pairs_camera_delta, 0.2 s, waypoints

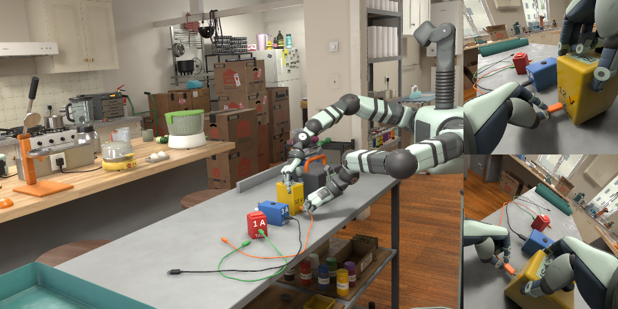R 235 128 1661, 18 98 -2, -79 13 -59, 39, tips 9 1 104, 12 67 108, 5 39 57, -9 36 47. L 274 202 1633, -34 69 64, 78 -18 60, 0, tips 11 -33 103, 14 -45 105, 6 -37 54, -8 -35 49. Base. Camera 573, -7 -98 -20

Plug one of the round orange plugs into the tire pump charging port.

R: position x=+11 y=+23 z=+1 rotation rx=+1.0 ry=+0.3 rz=-3.3 grip=-15 thumb thumb_x=+7 thumb_y=+45 thumb_z=-9 index index_x=+3 index_y=-32 index_z=-7 middle middle_x=+0 middle_y=-1 middle_z=-2 ring ring_x=+0 ring_y=+0 ring_z=+1 | L: position x=-4 y=-1 z=+8 rotation rx=+0.4 ry=+0.0 rz=-0.1 thumb thumb_x=+7 thumb_y=-34 thumb_z=-22 index index_x=+9 index_y=+36 index_z=-26 middle middle_x=+0 middle_y=-1 middle_z=-1 ring ring_x=+0 ring_y=+0 ring_z=-1 | base forward=+0 left=+0 turn_left=+0.0
